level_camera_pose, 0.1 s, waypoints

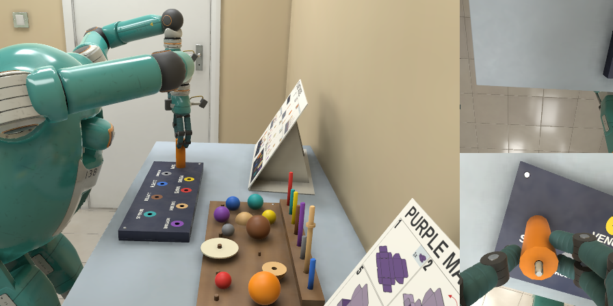R -141 407 1301, 0 100 0, 37 0 -93, 23, tips 0 -20 145, 12 19 147, -12 20 146. L -186 292 1503, 0 100 0, -1 0 -100, 126, tips 0 75 145, 12 -74 147, -12 -74 147. Base. Camera 508, 1 32 95, 100 -3 0
R465602575500600500537500407023t500500500i500500500m500500500 L454573626500600500499500400126t500500500i500500500m500500500 B500500500

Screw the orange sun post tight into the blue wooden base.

R464602575500600500568500426025t500499500i500501500m500502500 B500501500
